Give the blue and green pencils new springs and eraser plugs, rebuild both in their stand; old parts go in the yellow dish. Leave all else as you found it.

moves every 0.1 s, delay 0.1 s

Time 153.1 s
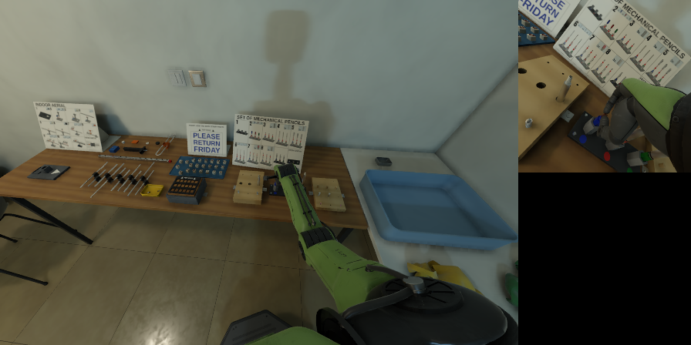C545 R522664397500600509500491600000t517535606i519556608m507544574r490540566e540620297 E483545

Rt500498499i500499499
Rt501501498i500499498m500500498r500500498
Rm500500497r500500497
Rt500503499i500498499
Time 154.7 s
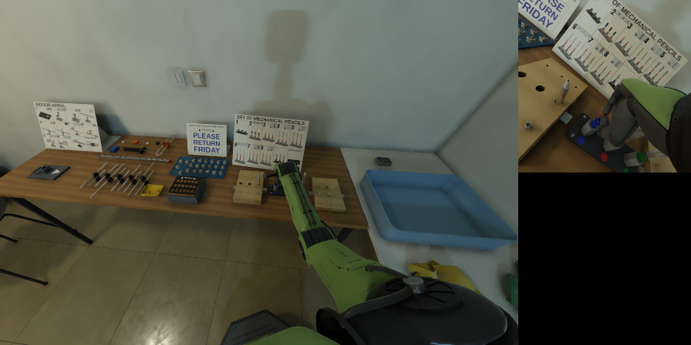C545 R522660398500600509500491600000t517535606i519554608m507544568r490541560e540620297 E483545

R500483500500501500500
R500477500499501500500
R500469500495503500500
R500462500491505500500
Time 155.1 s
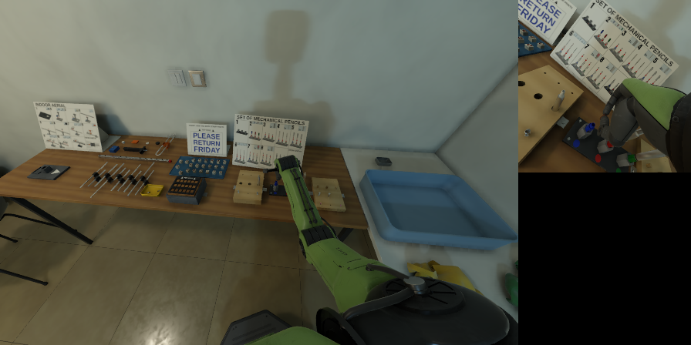C545 R522652397500600508501492600000t517535606i519554608m507544568r490541560e540619298 E483545

R502462500488507501500
R506468498487509501500
R514477496488511501500
R520485493490513501500
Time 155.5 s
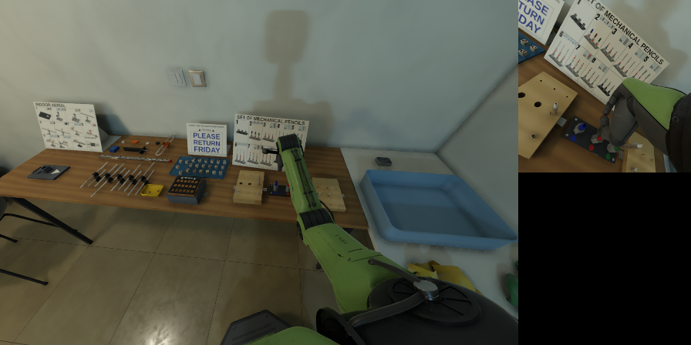C545 R524638396499600491513509599000t517535606i519554608m507544568r490541560e539611307 E483545

R526493491494515501500
R530498490497516501500
R531501489498516500500
R529500489499515500500
